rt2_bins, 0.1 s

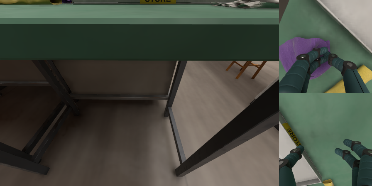R 456 -15 66, 4 8 -100, -95 30 -1, 84, tips 0 -61 146, 12 50 147, -12 30 147. L 672 259 37, 6 4 -100, -81 -59 -8, 0, tips 0 4 145, 12 -3 148, -12 -1 146. Base. Head 0 43. Camera 173 0 9, 73 0 -68, 0 -100 0

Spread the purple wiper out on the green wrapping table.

0 128 128 128 128 128 128 85 128 128 128 128 128 128 128 128 128 128 128 130 129 126 127 255 128 128 128 128 128 128 128 128 128 128 128 128 128 128
